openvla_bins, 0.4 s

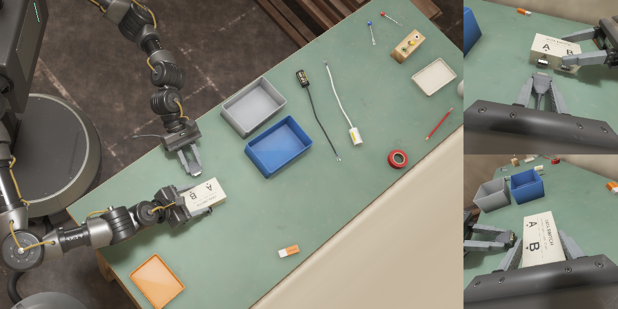R -101 129 1726, 67 -18 72, 50 82 -27, 70. L -118 33 1790, 36 90 26, -84 43 -32, 31. Camera 1680, 15 -39 -91

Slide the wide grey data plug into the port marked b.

127 127 128 128 128 128 139 106 140 119 128 128 128 0
